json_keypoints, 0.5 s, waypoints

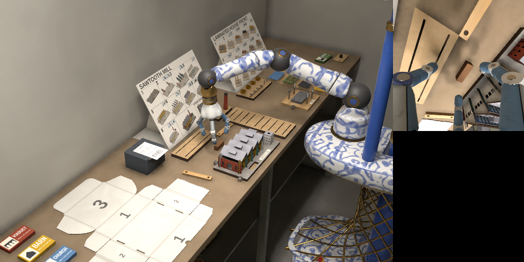R 529 323 43, -14 0 -99, -99 1 14, 90, tips 0 -53 146, 46 27 147, -46 27 147. Base. Camera -356 1882 1180, 45 -72 -53, -85 -52 -1
{"arm": {"points": [545.4, 323.6, 161.6, 583.3, 323.1, 35.1, 474.2, 323.6, 50.4], "thumb": [0.0, -52.7, 146.5], "index": [46.5, 26.7, 146.6], "middle": [-45.8, 26.5, 146.6]}, "base": [0.0, 0.0, 0.000]}

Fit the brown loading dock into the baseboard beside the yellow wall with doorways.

{"arm": {"points": [545.3, 323.6, 161.8, 577.4, 323.1, 36.1, 480.1, 323.7, 49.7], "thumb": [0.0, -29.6, 149.2], "index": [46.9, 26.9, 146.6], "middle": [-46.8, 27.5, 146.6]}}
